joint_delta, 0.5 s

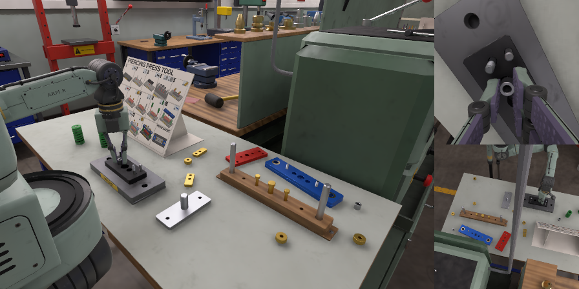R joints -107 102 79 105 -104 -97 120, 513 378 67, 0 0 -100, 86 -50 0, 13. Torso joints 611. Base. Camera 198 -308 485, 65 60 -47, 68 -73 2

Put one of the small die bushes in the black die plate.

R500503504500498503500487 B500500500
